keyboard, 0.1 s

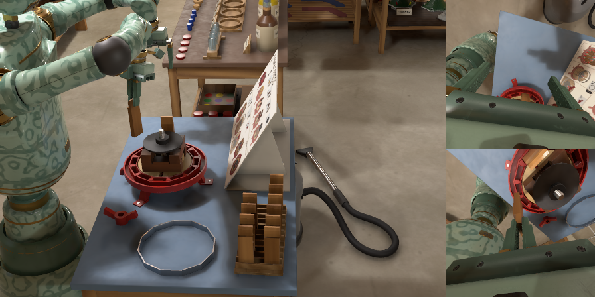R -296 865 1645, -12 98 -18, 82 0 -57, 8. L -265 860 1882, 0 100 0, 100 0 -7, 110. Base. Camera 1915, -2 53 85, 100 4 0

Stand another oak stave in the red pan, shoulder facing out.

R> f11 x8
